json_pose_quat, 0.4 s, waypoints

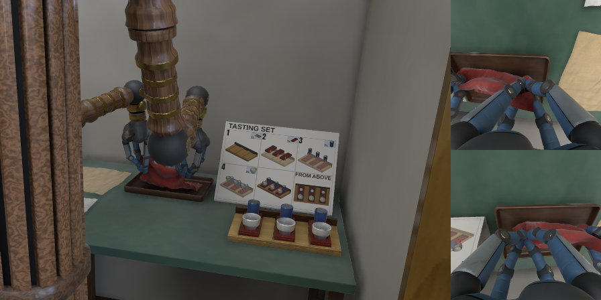R 653 -205 89, 5 10 -99, 71 70 10, 0, tips 0 -9 178, 13 4 179, -4 10 178, -13 0 181. L 656 -36 90, 5 -10 -99, -71 70 -11, 0, tips 0 8 179, 10 1 183, -1 -11 180, -10 -1 181. Base. Camera -776 -558 617, 95 14 -28, 17 -98 6
{"right": {"position": [0.653, -0.205, 0.089], "rotation": [0.003, 0.384, 0.922, 0.055], "gripper": 0.000, "thumb": [0.000, -0.009, 0.178], "index": [0.013, 0.004, 0.179], "middle": [-0.004, 0.010, 0.178], "ring": [-0.013, 0.000, 0.181]}, "left": {"position": [0.656, -0.036, 0.090], "rotation": [0.003, -0.384, 0.922, -0.058], "gripper": 0.000, "thumb": [0.000, 0.008, 0.179], "index": [0.010, 0.001, 0.183], "middle": [-0.001, -0.011, 0.180], "ring": [-0.010, -0.001, 0.181]}, "base": [0.000, 0.000, 0.000]}

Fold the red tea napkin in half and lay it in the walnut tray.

{"right": {"position": [0.662, -0.205, 0.085], "rotation": [-0.013, 0.383, 0.922, 0.050], "thumb": [0.000, 0.019, 0.159], "index": [-0.026, 0.000, 0.148], "middle": [0.000, -0.027, 0.148], "ring": [0.030, 0.000, 0.147]}, "left": {"position": [0.664, -0.036, 0.086], "rotation": [-0.011, -0.384, 0.922, -0.052], "thumb": [0.000, -0.020, 0.158], "index": [-0.039, 0.000, 0.145], "middle": [0.000, 0.031, 0.146], "ring": [0.034, 0.000, 0.144]}, "base": [0.000, 0.000, 0.001]}
